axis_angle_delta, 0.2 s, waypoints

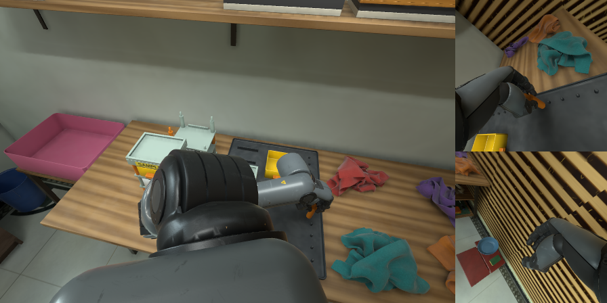R 381 -562 336, 0 3 -100, 100 6 0, 28, tips 17 24 124, 25 69 125, 6 68 125, -13 41 67. L 405 406 104, 1 1 -100, -100 7 -1, 8, tips 17 -36 122, 25 -61 124, 6 -60 124, -14 -43 56. Base. Head 80 45. Camera 65 80 750, 12 69 -71, 99 -17 0

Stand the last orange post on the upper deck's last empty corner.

right position: -0.1 0.0 0.0; gripper: 2.7; thumb: 0.0 0.0 -0.1; index: 0.0 0.0 0.0; ring: 0.0 0.0 -0.1
left position: -3.3 3.0 1.9; rotation: 0.00 0.00 1.00 8.0; gripper: 0.0; thumb: 0.4 -2.8 -1.3; index: -0.1 1.5 -0.6; middle: 0.0 1.4 -0.7; ring: 0.0 0.0 0.0
base: 0.0 0.0 0.0
